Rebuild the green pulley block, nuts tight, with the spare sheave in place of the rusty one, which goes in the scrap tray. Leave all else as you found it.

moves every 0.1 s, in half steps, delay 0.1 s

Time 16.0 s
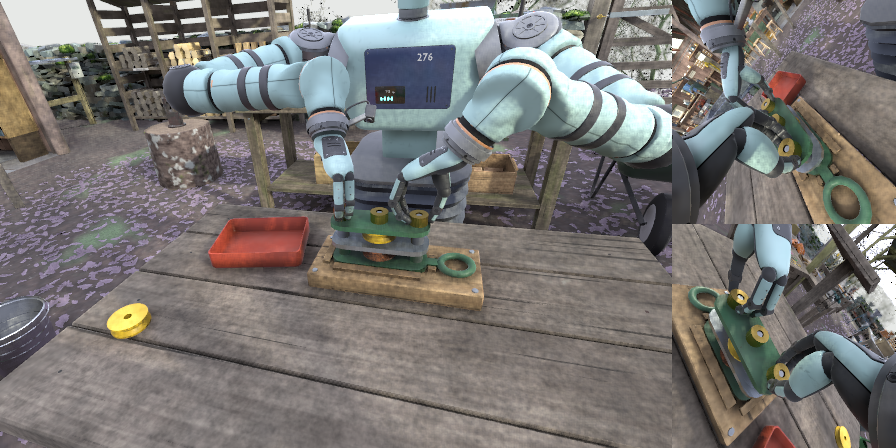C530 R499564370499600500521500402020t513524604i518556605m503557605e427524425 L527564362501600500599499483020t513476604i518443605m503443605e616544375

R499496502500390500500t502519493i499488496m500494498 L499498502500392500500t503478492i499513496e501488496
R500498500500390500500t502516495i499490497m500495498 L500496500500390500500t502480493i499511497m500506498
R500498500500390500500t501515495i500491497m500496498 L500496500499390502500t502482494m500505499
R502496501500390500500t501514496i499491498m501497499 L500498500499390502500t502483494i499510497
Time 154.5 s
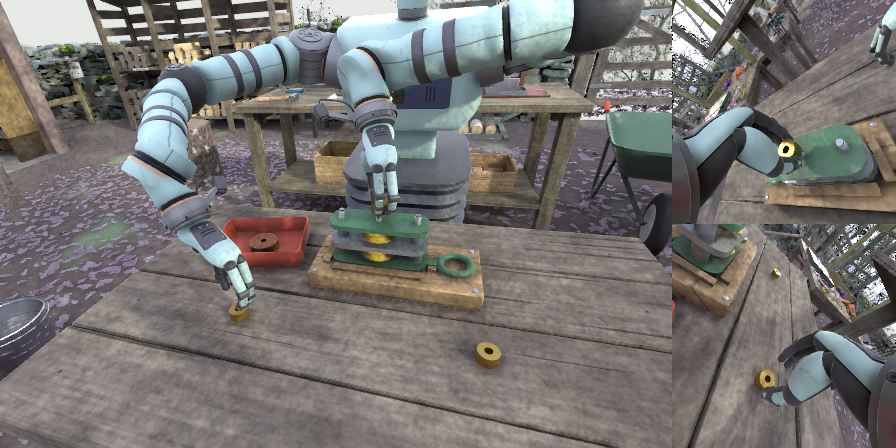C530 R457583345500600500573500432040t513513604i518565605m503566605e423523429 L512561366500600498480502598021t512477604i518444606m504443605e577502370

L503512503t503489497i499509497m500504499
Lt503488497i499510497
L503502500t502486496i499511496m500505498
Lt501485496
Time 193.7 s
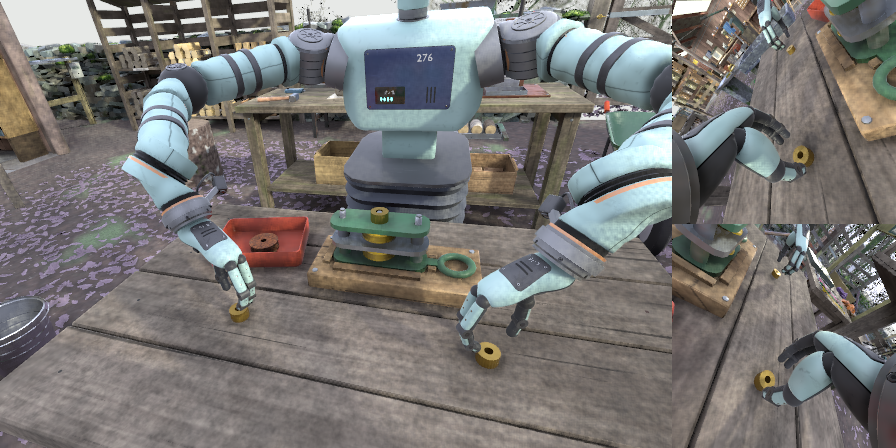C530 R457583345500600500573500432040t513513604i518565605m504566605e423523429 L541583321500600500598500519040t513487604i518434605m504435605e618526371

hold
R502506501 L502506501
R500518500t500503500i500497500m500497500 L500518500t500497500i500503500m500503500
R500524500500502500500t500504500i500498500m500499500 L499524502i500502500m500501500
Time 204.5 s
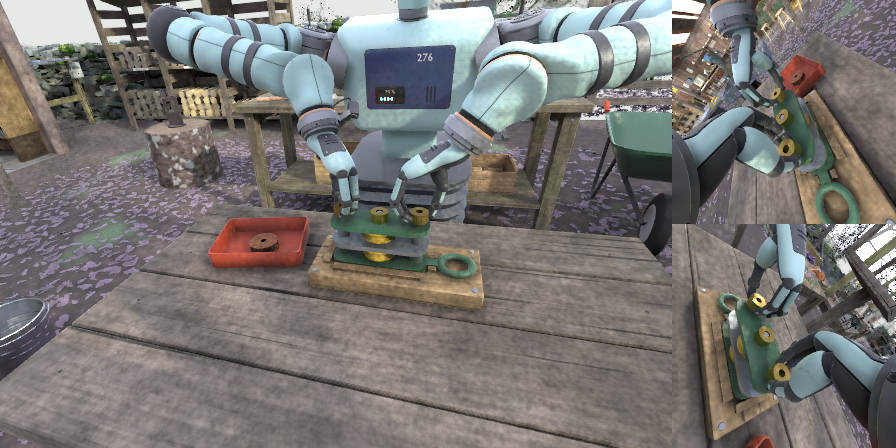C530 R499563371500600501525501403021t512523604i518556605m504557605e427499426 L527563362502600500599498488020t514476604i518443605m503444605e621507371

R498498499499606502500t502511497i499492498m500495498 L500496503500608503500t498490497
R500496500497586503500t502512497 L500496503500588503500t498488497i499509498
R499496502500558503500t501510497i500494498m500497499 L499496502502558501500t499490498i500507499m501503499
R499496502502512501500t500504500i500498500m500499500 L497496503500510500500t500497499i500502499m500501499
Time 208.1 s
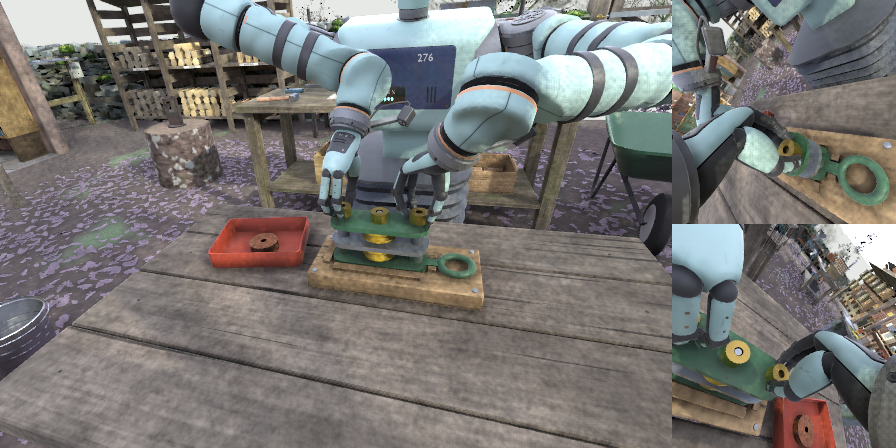C530 R499563370500600500448500415021t513523604i518556605m504557605e446491413 L528563362500600500560500420021t514477604i518444605m503443605e607517367

R499496502500486500500t501505499i499497499m500499500 L497498503500486500500t499495498i500503499m500501499
R499496502500466500500t499500500i499500500m501500500 L497498503500464500500t500499500i501500500m499500500
R499498502500438500500t500499500i500501500m500501500 L497498503500436500500t500501500i500499500m499499500e545486509
R499498504500410500500t499499500i500501500m500502500e426542547 L499498502500410500500t501501500i500498500m500498500
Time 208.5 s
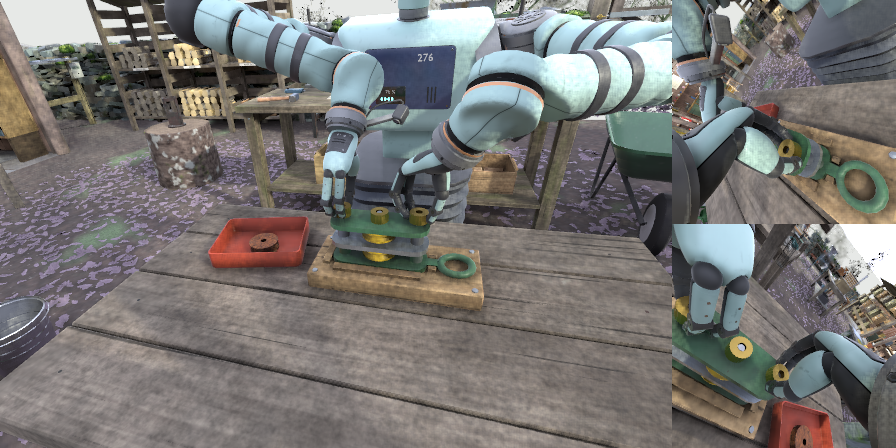C530 R499563370500600500465500406024t513521605i517557605m504557605e442493415 L527564362500600500574500433023t513478604i519443605m503442605e610517368

R498498506500396500500t499498500i500502500m500503500 L499498502498396499500t501502500i500497500m500497500
R496498505500392500500t499497500i500504500m500504500 L499496502498392499500t501503500i500497500m500496500
R497498503501394498500t500497500m500502500 L499496504500394503500i500497500
R499498502501398498500 L499496504500398503500t500503500m500499500
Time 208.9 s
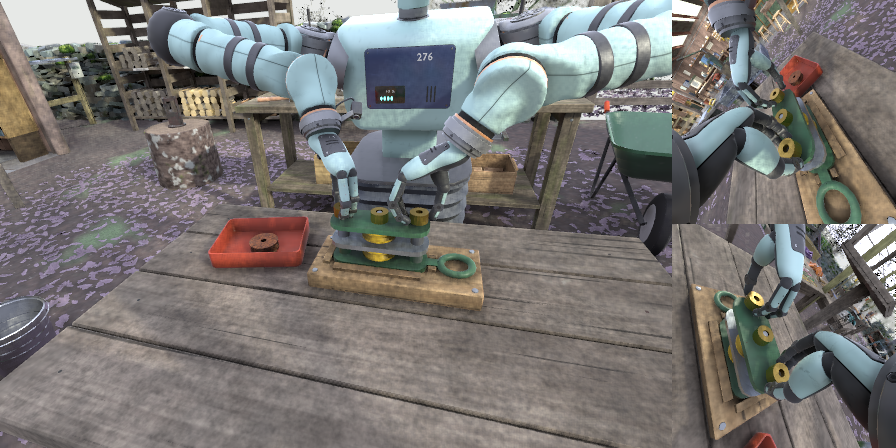C530 R498564371498600501541502409029t513519605i518560605m504561605e427500426 L527564362502600500600498506028t514480604i518440605m503439605e620507371

R500496500500400497500t500498500 L499496502500400500500
R500496500500400497500 L498496499499398502500t499501500m501500500
R500496500500398497500t500503500i500497500m500497500 L498496499497394503500t499497500i499504500m501503500
R502496501500394497500t500507499m500499500 L498496499499392502500t500494499m501501500
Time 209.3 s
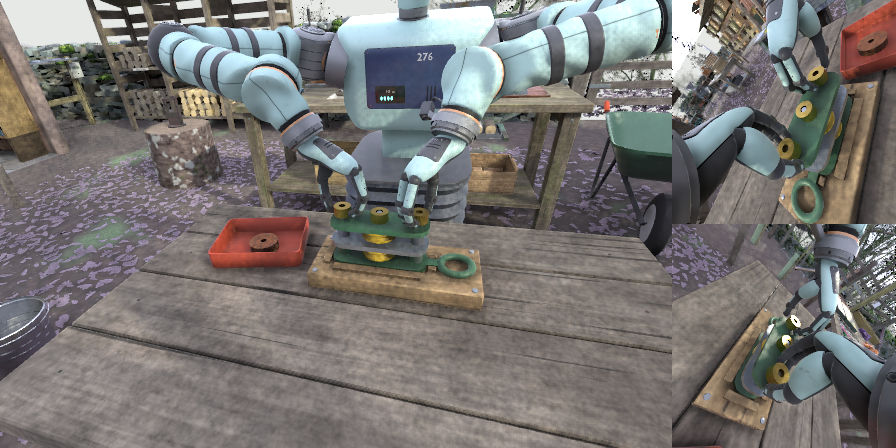C530 R498563371499600501593502462032t513517604i518561605m504561605e424506428 L527564362500600501567499574032t513483604i518438605m503438605e616500371

R502496501500402497500t500501500i500499500 L498496499498400499500t500499500i499501500
R502498504500424500500t500504500i500496500m500496500 L500496500497422497500t500496500i500504500m500504500
R502498504500458500500t500507498i500495499m500497499 L502494501498456499500t500502500
R503496503499504502500t501518495i500488497m500494498 L500494503498502499500t500501500m500504500
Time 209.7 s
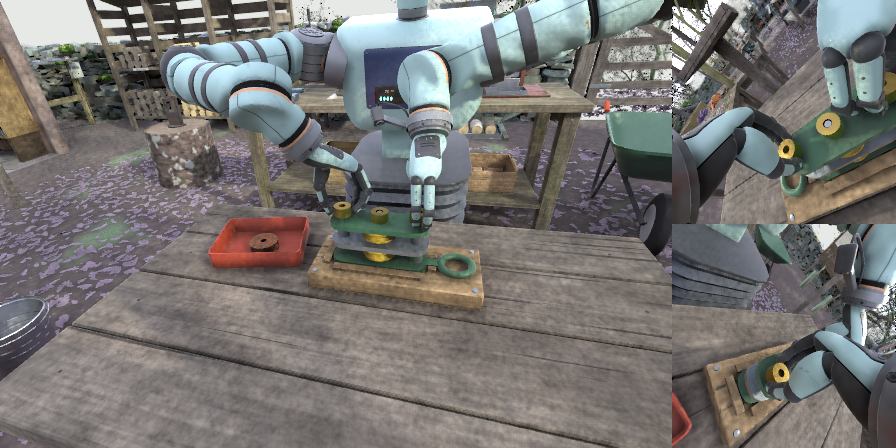C530 R498563370500600500597500526025t513521604i518558605m504558605e431514420 L527564361500600500509500600025t513480604i518442605m504441605e598493369

R503496503499546502500t502522493i499486496m500494498 L500498503498546499500t501491498i500505498m500500499
R503496503500582500500t502521493m500494498e463472537 L502498504501582498500t502482495i499510496m500503498
R503496503500600500500t503523492i499485495m500493498 L505498504503602500500t502475492i499514495m500506498
R502496501499604502500t503524491i499484495m500493498 L506498502502606501500t502477492i499515495m500507498
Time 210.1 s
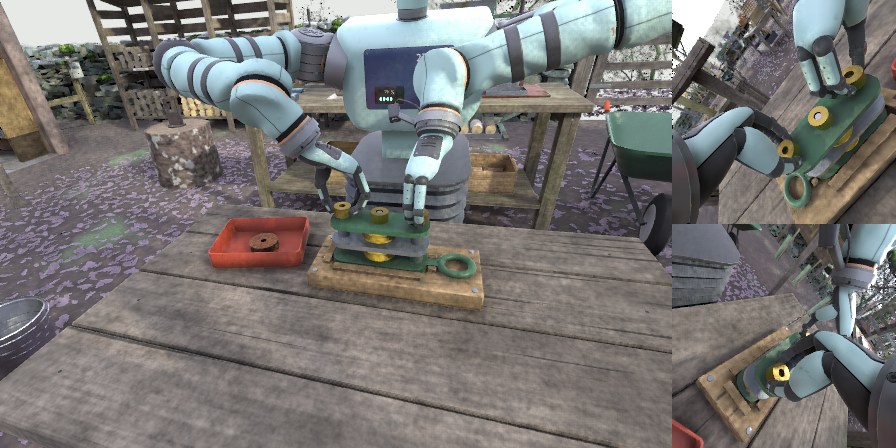C530 R498564371499600500599501483020t513524604i518557605m503557604e427512424 L526564362501600501549499587021t514477604i517444605m503443604e606498369

R503498500500602500500t503522492i499485495 L504498501499604502500t501477492i500517495m500509498e564518515
R502498501500596500500t502520493 L503498500500600500500t501478492m501509497
R502498501500594500500t502518494i499488497m501495499 L503498497502596501500t500480492m501508497e519530503
R503498500498600499500t502516495i500489497 L503498497502600501500t500483494i499513496m501507497e507558495
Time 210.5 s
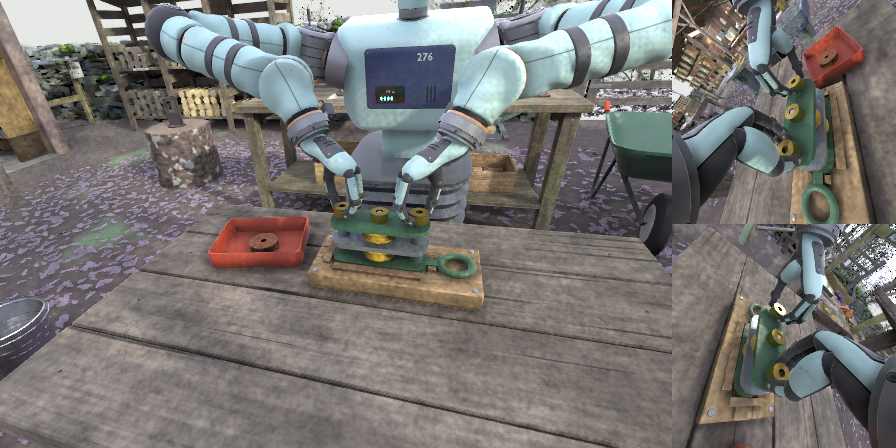C530 R498564371499600501560502420020t513524604i517557605m503557605e425499429 L527564362502600500596498528019t514476604i518444605m503443605e620502372

R501496498498606499500t502515495m501495498 L501498498502606501500t499485495i499511497m500506498
R501496498497608500500t502513496i500490497m500495498 L501498498502610501500t498487496i499509497m500505498
R501498498499606502500t502512497m500496499 L500496500502608501500t498488497m500504499
R500496497499586502500i499491498m500496499 L500496500502588501500t498489497
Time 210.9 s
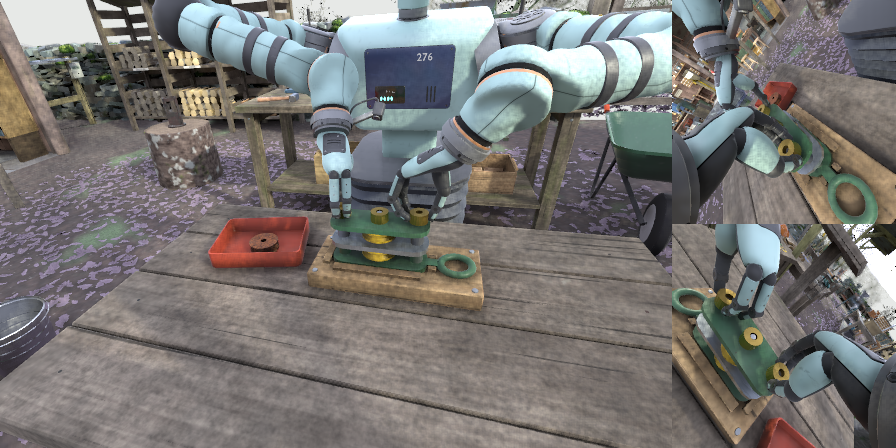C530 R499564371501600500485500401021t512524604i518557605m503557605e434494421 L527564362501600499587499450020t514476604i518444605m504443605e617514370

R500496500500560503500t502510497i499493498m500497499 L499496502502560501500t498491498i499507498m500503499
R499496502500516503500t501505499i500498500m500499500 L499496502500516500500t500497499i500503499m500501499
R499496502500470503500t500501500i500501500m500501500 L497496503500470500500t501500500i500499500m500500499
R500498503502432501500t500499500i500502500m500502500 L497498503501430498500t500501500i500499500m500499500
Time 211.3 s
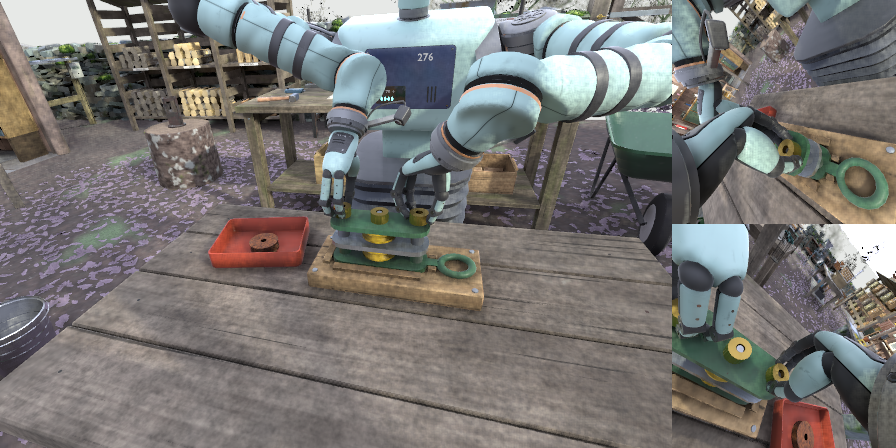C530 R499563370500600500458500409022t513522604i518557605m503557605e445489414 L527564361500600499569500427022t514477604i518444605m504442605e608517368

R500498503500406500500i500503500m500503500 L499498502501404498500t500501500i500498500m500498500e556468514
R497498503500394500500t500498500i500503500m500503500 L499498502500392500500t500502499i500498500m500497500
R496498505500392500500t499498500i500503500m500503500 L500496503499390502500t501503500i500497500m500497500
R497498503501396498500i500501500m500501500 L499496504499398502500
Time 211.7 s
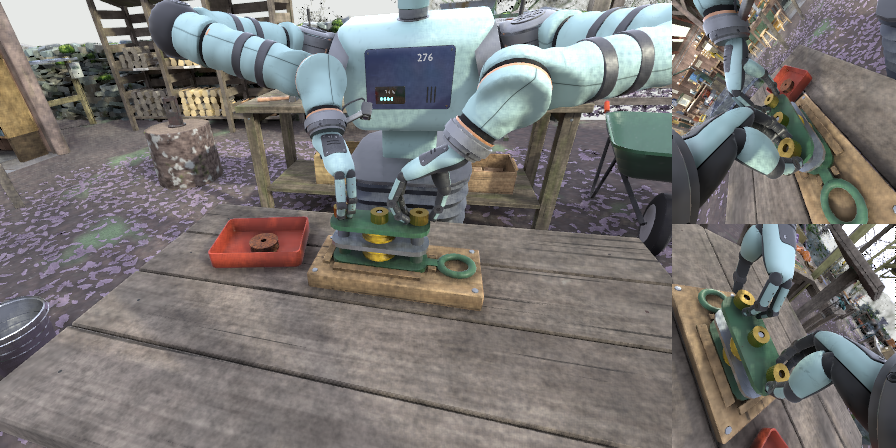C530 R499564371499600501527501404027t513520604i518560605m503560605e430498424 L527564361502600500600498492026t514479604i519441605m504440604e620510370

R499496502501402498500t500497500i500501500m500501500 L499496504500404500500m500501500
R500496497498402499500e490540502 L500496500500400500500t499502500m500500501
R500496497498398499500t500501500i499500500 L498496499499394502500t498500500i499500500m500499501
R499498502501394498500 L497496497497392503500
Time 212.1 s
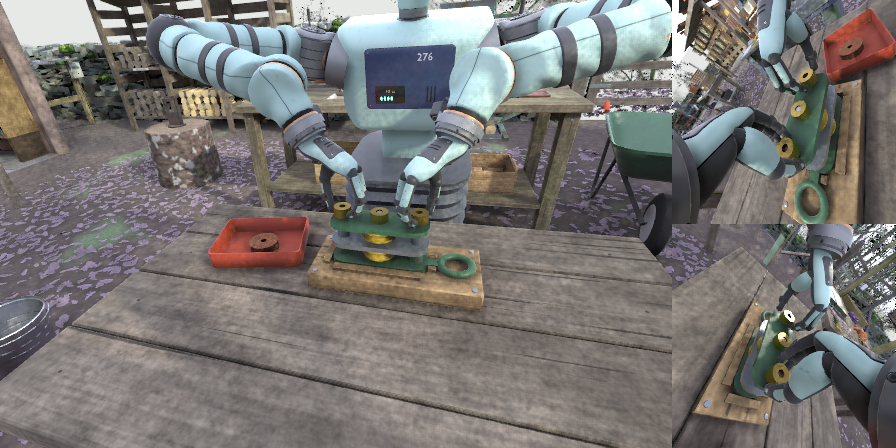C530 R498564370498600500586502449031t512518604i518561605m503561605e425503429 L527564362501600501578498563030t514482604i519439605m504439605e618501371

R500498503501392498500t501510498i499495499m501497499 L498496499497390500500t500492499i499505499m500502499
R503496503500406497500t500503500i500498500m500498500 L500496500498404499500t500498500i500502500m500503500
R503496503500430497500t500503500i500496500m500496500 L500494500498428499500t500496500i500504500m500505500
R503496503500472500500t499498501i500501501m500496501 L500494503498470499500t500502501i500503501
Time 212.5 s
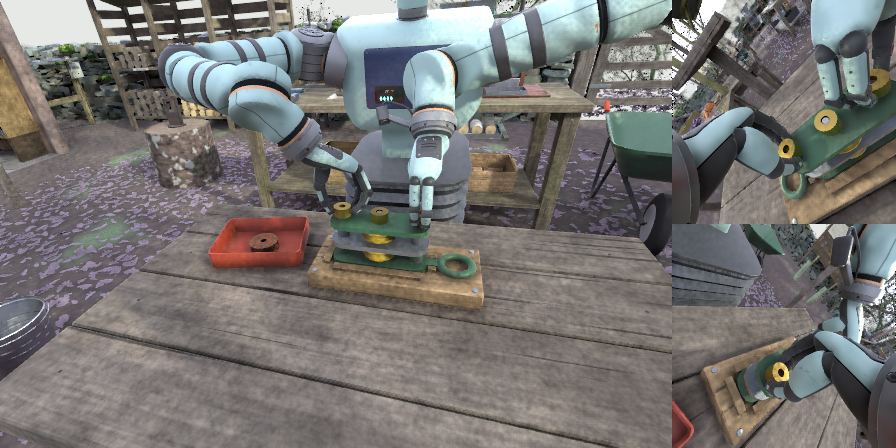C530 R498564370500600500598500520025t513522604i517559605m503559605e430514421 L527564361499600500514500599026t513479604i518442605m504440605e601495369

R503496503500518503500t500505499i500497500m500499500 L500496503498518499500t500495499i500502499m500501499
R503498503500558503500t501514496i500492498m500498499 L503498503500560500500t501485496i500508498m500503499
R503498503499590502500 L503498503501590498500t502476491i499514495m500506497
R503498503499602502500t501511497i500494498 L503498503500604500500t502476491i499514495m500507497
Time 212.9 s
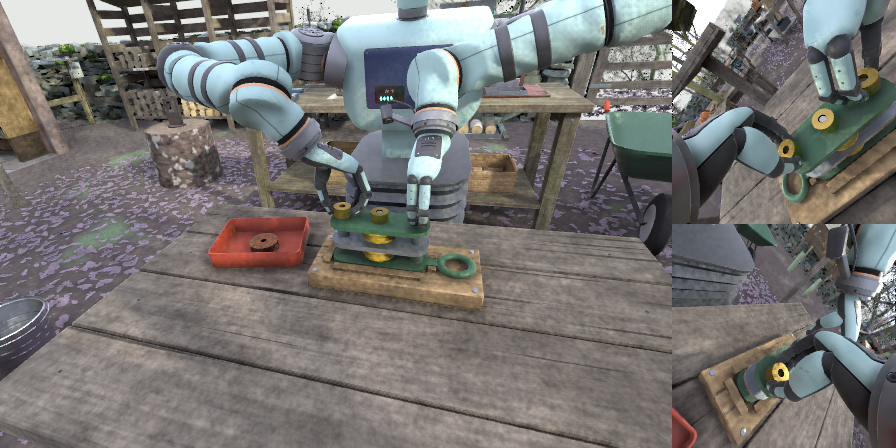C530 R498564370499600500600501497022t513523604i518557605m503557605e429513422 L527564362500600501536499593021t513477604i518443605m503442605e603496369

R502498501498602499500t502512497i499493498m500498499e484438528 L504498501500606500500t501476491i499516495m500509497
R502498501498602499500t502516495i499490497m501496499 L504498501500604500500
R503496503500598500500t503519493i499487496m501495498 L503498500502602501500t501478492
R503496500498598499500t503523491i499484495m501493498 L503498497502600501500t501480493i500515495
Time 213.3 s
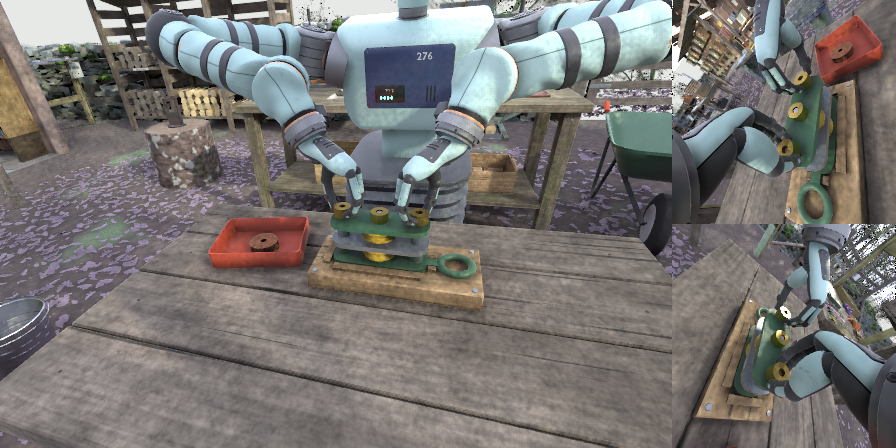C530 R498564371499600501569501428021t512524604i518558605m503557605e425501429 L527564362502600500592498539020t514475604i517443605m503443605e619503371

R501496498498602499500 L503498497502600501500t500482494i500514496m501508498
R501496498498604499500t504521492 L501498498502604501500t499484494i500512496m501506498
R503496497499606502500t504520493i499485496 L500498500502608501500t498485495i500511497
R501496498499600502500t503519493i499486496m500494498 L500498500503604503500t498486496i500510497m501505498
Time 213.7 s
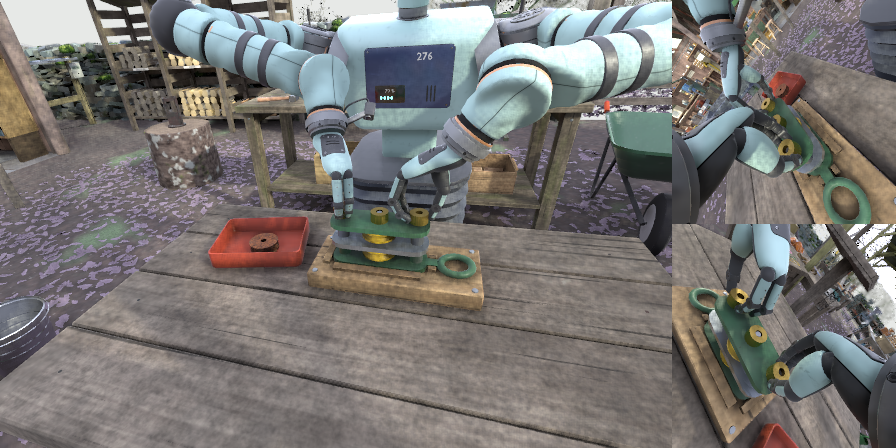C530 R499564371500600501499501400020t512525604i518558605m504557605e431496423 L527564362502600499593498463020t515476604i518444605m503443605e619510370

R501496498499580502500t503518494i499488496m500495498 L500496500503582503500t498487496
R500496500499548502500t502512497i499492498m500497499 L499496502502548501500t499491498i499506499m500503499
R500496500499502502500t501503500i500498500m500499500 L497496503500502500500t500498500i500501500m500501500
R500496500500458500500t500499500i500501500m500501500 L497496503498458499500t501500500i500499500m499500500
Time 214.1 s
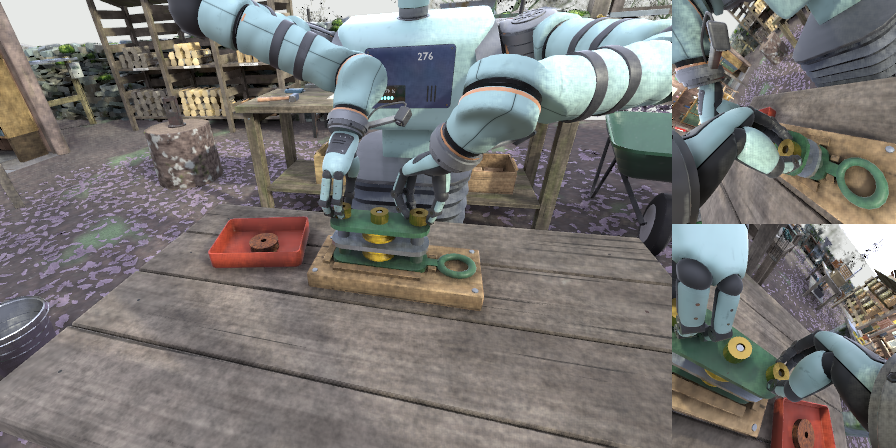C530 R499564370500600500453500412021t512523604i518557605m503557605e445490414 L527564361500600500565500424021t514477604i518444605m504443605e608516368

R500496503502422501500i500502500m500502500 L497498503498420499500t501501500i500498500m500499500e553478511
R499498504502402501500t500499499i500503500m501503500 L499498502500400500500t501501500i500498500m500498500
R497498503500396500500t499498500i500503500 L500496503499394502500t501502500i500497500m500497500
R497498503501396498500t499497500i500503500m500503500 L500496503499396502500t501503500i500497500m500497500
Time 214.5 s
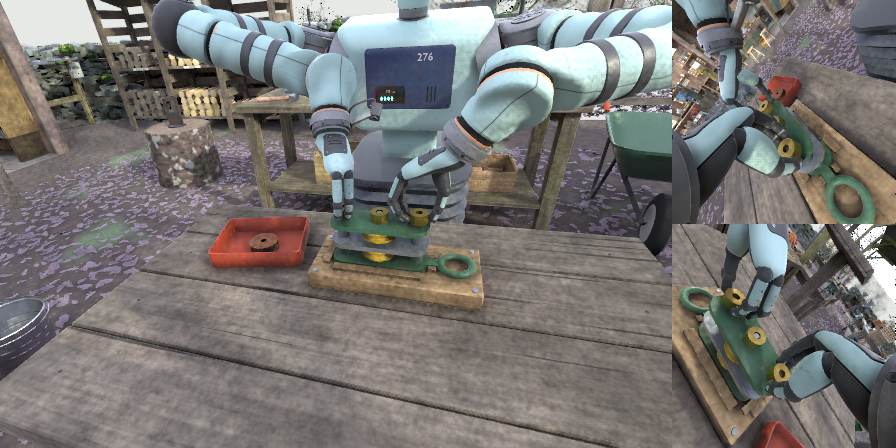C530 R499564371499600501512501401026t513521604i518560605m504559605e432497421 L527564361502600500597498477025t514479604i518441605m503441605e618511370

R497498503501400498500i500501500m500502500 L499496504500402503500t500502500
R498496499500404497500t500497500m500501500 L497498503502404501500t500502500i500499500m500499500
R500496497500402497500e493542499 L498498499500400500500t499502500
R500496500501398498500t500502500i500499500m500499500 L498496499499394502500t498499500i499501500m500501500
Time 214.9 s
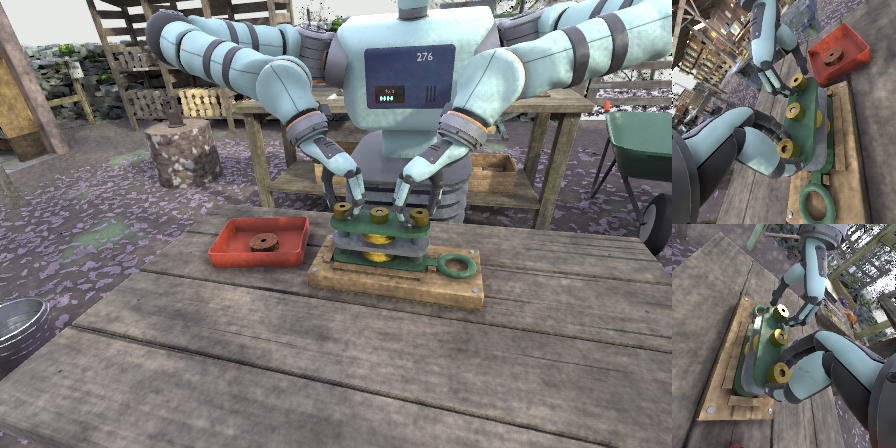C530 R498564371498600500577502436030t512518604i518561605m504561605e425501429 L527564362501600501587499550030t514481604i518439605m503439605e620501372

R500498503501394498500m499500500 L498494499499390502500t499497500
R500496503500392497500t501510498i500495499m499498499 L498496499498390499500t500490498i499506499m500503499e401462490
R502496501500410497500t500503500i500497500m500497500 L498496499497408497500t500497500i500503500m500503500
R503496503498436499500t500502500i500496500m500496500 L500494500497434497500t499501500i500504500m500504500
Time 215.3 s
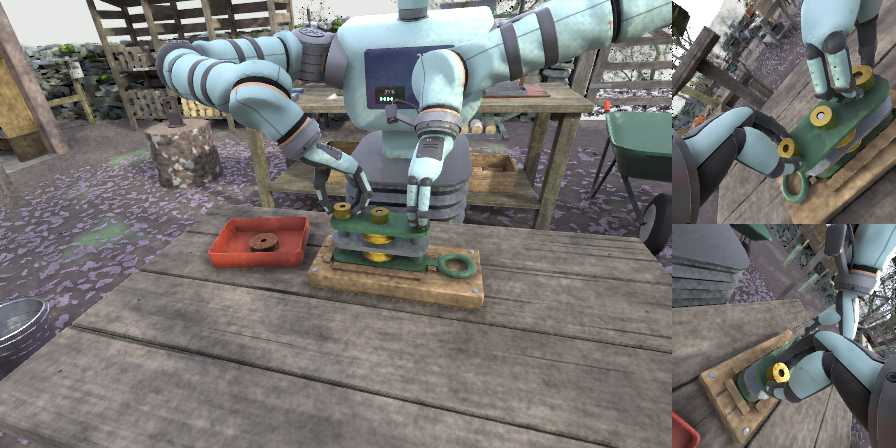C530 R498564370500600500600500510025t513522604i518559605m503560604e428513423 L527564362500600501525499597024t513478604i517441605m503440605e604495369

R503496503499464502500t499497501i500502501m500497501 L502494501498462499500i500498501m500503501
Rt500501500i500499500m500501500 Lt501492498i500504499m500501500
R503496503500498500500t501512497i500493498m500498499 Lt502481495i500511497m500503499
Rt502522493i499486496m500495498 Lt502479494i500513496m500504498
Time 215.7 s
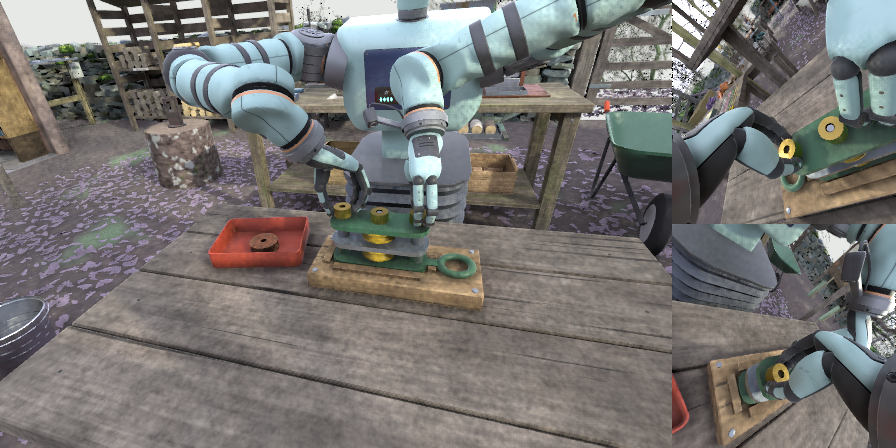C530 R498564370500600500595500532025t513521605i518558605m503558605e433515418 L527564361500600500501500600023t513478604i518442605m503443605e594490370

Rt502526490i499484494m500493497 Lt502483495i500511497
R502498501500518503500i499485495 L502496501500518500500t502480494i499513496m500506498
R504498501500540503500t502525491i500484495m501492498 L502498501500540500500t503479493i499514496m500507498
R504496501500568500500t502524491 L502498501500568500500t503477492i499515496
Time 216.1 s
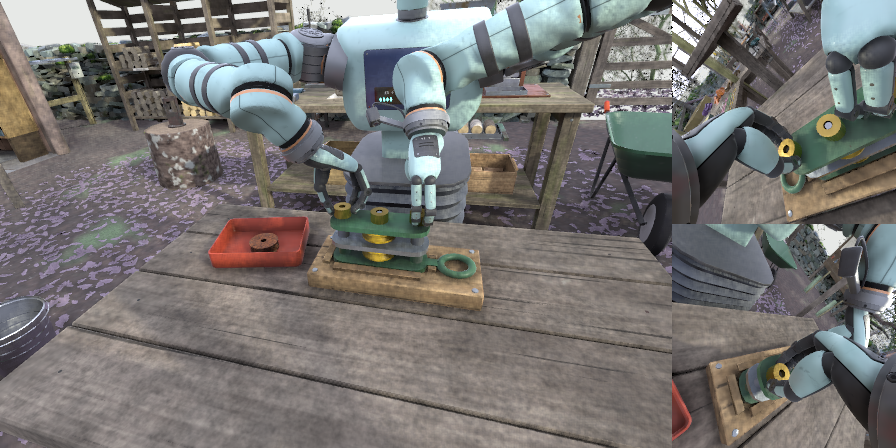C530 R498564371499600500597501523020t513524604i517556605m503557604e432515419 L527564362500600500511500599020t512476604i518443605m503444605e596491370

R502498501500594500500t502524491i499485495m500493498 L502498501502594501500t502480493i499514496m501506498
R502498501499604502500t502521492i498488496m500494498e469450539 L503498503502606501500t502482494i499511496m501505498e594540509
R502498501497602500500t502517494i498490497m500495498 L503498503500606500500t502485495i499509497m501504498
R500498500498598499500t502514496i499492498m500497499 L502500501500602500500t501488497i499508498m501503499
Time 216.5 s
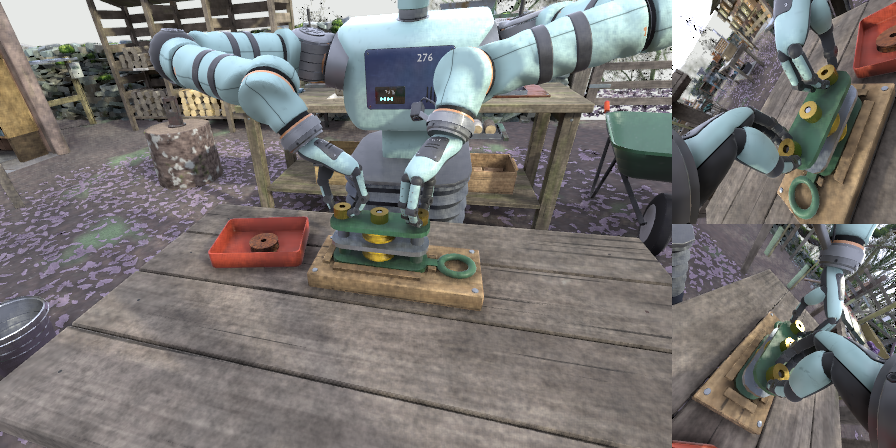C530 R498564371498600500589502455020t513523604i518556605m503557604e425508427 L527564362501600500573499569020t513476604i518443605m503443605e614499370

R500498500501596498500t501513496i500493498 L502498501502598501500i499509498
R500498500500598500500i500492498 L500498500502598501500t500487496i499511497m501505499e517542499
R500498500498602499500 L500498500502602501500
R501498498497606500500t502515496i499489497m501495499 L502498501502608501500i500510497m500504499
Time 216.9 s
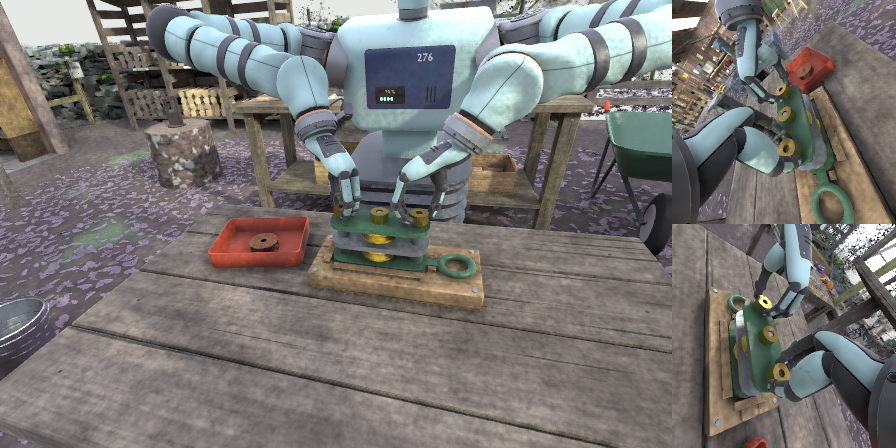C530 R499564371499600501535501406021t513524604i519557605m503558605e427499427 L527564361501600500600499500021t513476604i517443605m504443605e621505371

R500498500497610500500t502516495i499488496m501494498 L500498503502610501500
R498496499498598499500t503517494 L500498503502600501500t500488496
R498496499500574500500t502517495 L499498504500578500500
R499496502499540502500t501510498i499494499m500497500 L497496503500540500500t500493498i499505499m500502499
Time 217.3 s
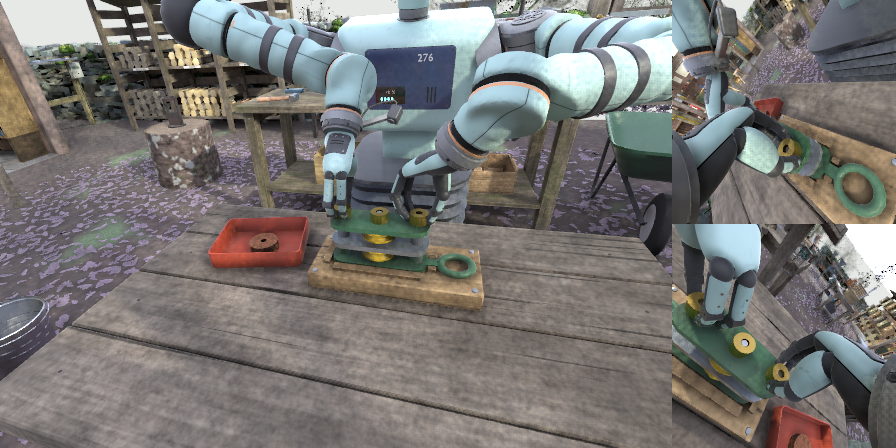C530 R499564370500600500462500408021t513523604i519555604m504557604e440493416 L527564361500600500572500430021t513476604i518443605m503443605e612515368

R500496503499494502500t500502499i500501500m500501500 L499496504500490500500t500499500i500501500m500501500
R500496503500452500500t500500499i500502500m500502500 L499498504498448499500t500501500i500499500m500499500
R499498504501420498500t500499500i500502500m500502500e427540543 L499498504498414499500t501501500i500498500m500498500e555474512
R497498503501402498500t500499500i500502500m500502500 L499498502498396499500t501501500i500497500m500497500
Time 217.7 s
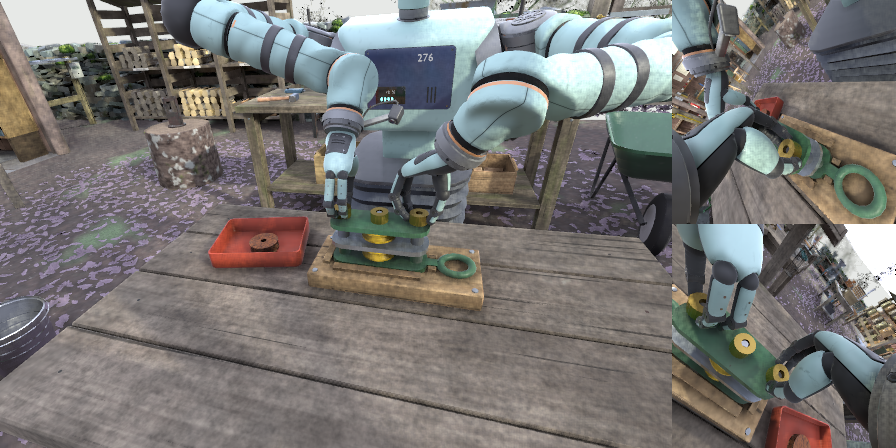C530 R499564370499600500476500403024t513522604i519557605m503558605e440493416 L527564361501600500583499444024t512479604i518442605m503443605e612516368

R497498503500398500500t499498500i500503500m500503500 L499496502500394500500t501502500i500497500m500497500
R497498503500398500500 L500496503499398502500i500497500m500497500
R497498503501400498500m500501500 L500498506499400502500i500499500
R499496502500404497500t500498500 L499496504502400501500t500502500m500499500
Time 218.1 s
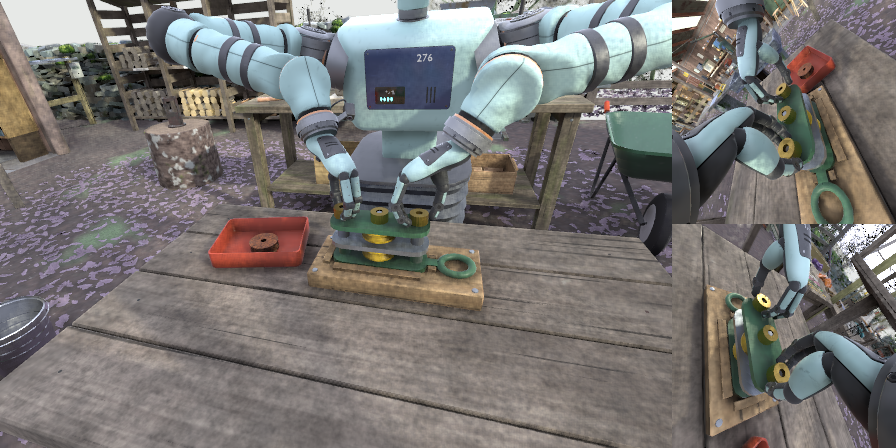C530 R498564371498600501550502413029t513520604i519560605m503561605e427500427 L527564362502600500598499519029t513480604i518439605m503439605e621504372

R500496500500404497500 L497496500500398503500t500502500
R500496497500402497500t500501501i499499501m500498501 L497496497499396502500t500499500i500502500m500503500
R500496500500398497500t500503500i499499500m500500501 L498496499497392500500t500497500m500501500
R500496503500400497500t501510498i499495499m500498499 L500496500498394499500t501489498i499506499m500503499
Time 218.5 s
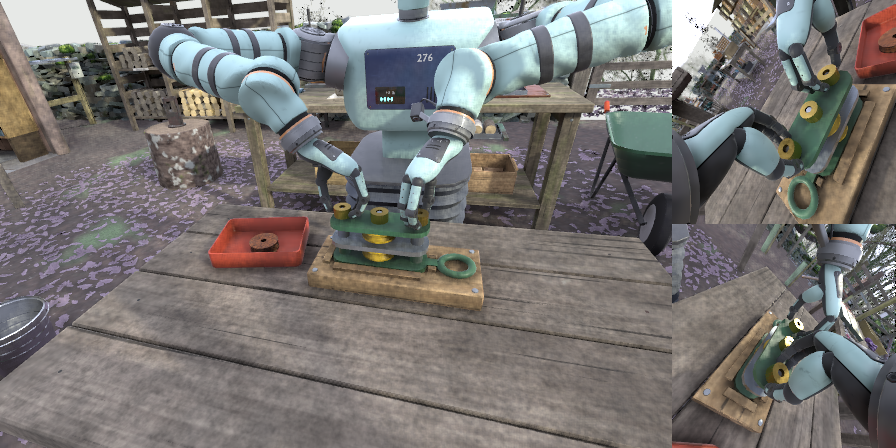C530 R498564370499600500595502470029t513519604i518560605m503560605e425506427 L527564362500600501556499583029t513481604i518439605m503440605e613499370

R502496504500418497500t500503500i500496500m500496500 L500496500498414499500t500497500i500504500m500504500
R503496503500446500500t500504499i500497499m500498499 L502496501498444499500t500496500m500502500
R503496503499490502500t500513497i500491498m500495499 L502494501498490499500t502486496i500508498m501504499
R503498503499534502500t501523492i499486496m500493498e486486514 L502496501498534499500t503476492i499514496m501506498
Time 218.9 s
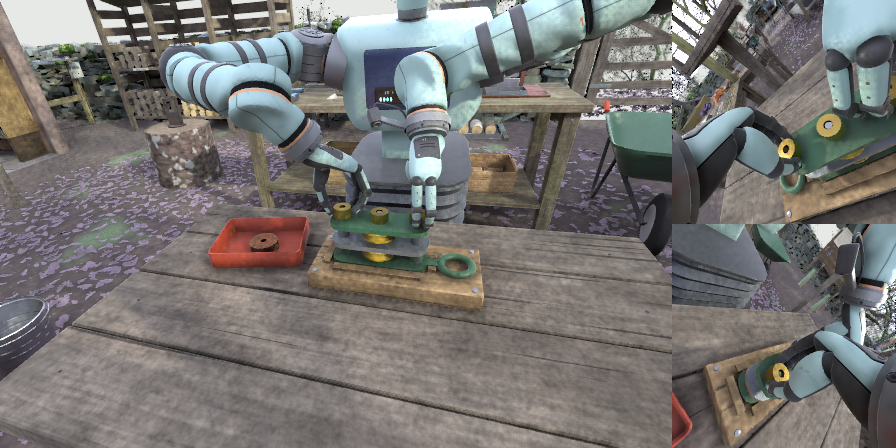C530 R498564370500600500598500521023t514522604i518558605m503558605e431514420 L527564361500600500507500600023t512478604i518442605m503442605e597492370

R503498503502572501500t502524491i499485496m500493498 L503498503500572500500t504475491i499514495m500507497
R503496500500594500500t503525490i499485495m500491497 L502498501501598498500t503475491i499516495m500508498
R503498500499598502500t503524491 L503498500500604500500t503477491e587532511
R502498501500596500500t502522492i499486496 L503498500500602500500t502479493i499514496
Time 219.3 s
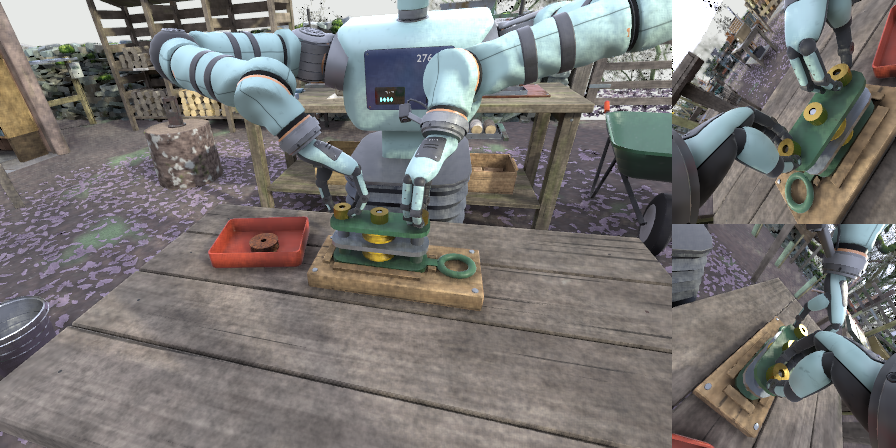C530 R498564371499600500594501465020t513524604i518556605m503557605e426508426 L527564362501600500560499580020t513476604i518444605m503443605e610499369

R502498501498594499500t501520493i499488496m501493498 L502498501500600500500t502482494i499512496m501506498
R502498501498592499500t501518494i499489497m501494498 L502498501502598501500t501485495i499511497e527524505
R500498500498594499500t502516495i499490497m501495498 L501498498502598501500t500487496i499509497m501504498e515550497
R500498500498600499500t502514496i499491498 L500498500502602501500t500489497i500508498m500504499
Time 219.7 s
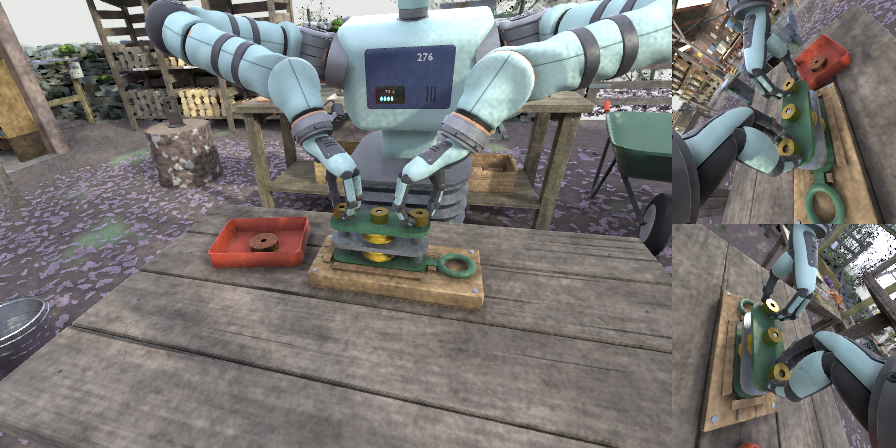C530 R499564371499600501548501412020t512524604i518556605m503557605e426497428 L527564362502600500599498517020t514476604i518443605m503443605e620502372

R501496498500604500500t502513496i499492498m500495498 L502498501502608501500t499490497m500503499
R500498500500604500500 L500498500502610501500t499488497i500509498m500504499
R498498499499592502500t502514496 L499496502502598501500t499487496i499510497
R500496500499572502500i499491498 L499496504500574500500
